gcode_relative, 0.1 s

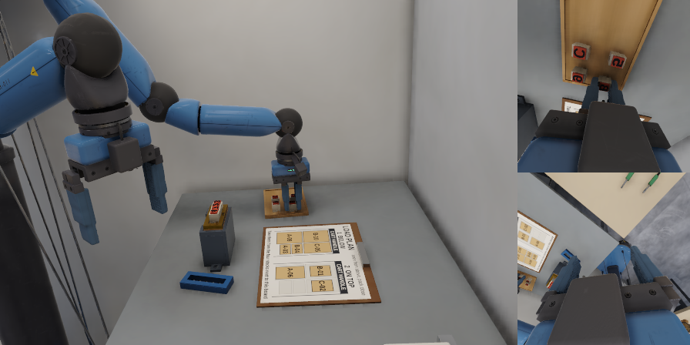R 650 2 293, 0 0 -100, 0 -100 0, 94. L 441 565 29, 0 0 -100, 67 74 0, 21. Base. Camera 1179 -246 557, -68 64 -36, 71 70 -9

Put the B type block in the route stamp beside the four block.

T2 G91 G1 X0.3 Y-0.1 Z5.2 A0.0 B0.0 C0.0 S14.8
